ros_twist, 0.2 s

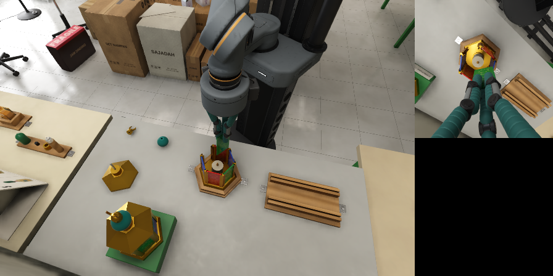R 479 216 225, -1 1 -100, -92 -40 0, 7. Base. Camera 737 443 718, -37 -42 -83, -73 69 -2

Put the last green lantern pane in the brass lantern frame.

twist: {linear: {x: 0.062, y: -0.157, z: -0.006}, angular: {x: 0.01, y: 0.00, z: 0.43}}
gripper: {position: 0.000}
cmd_vel: {linear: {x: 0.000, y: 0.000}, angular: {z: 0.00}}
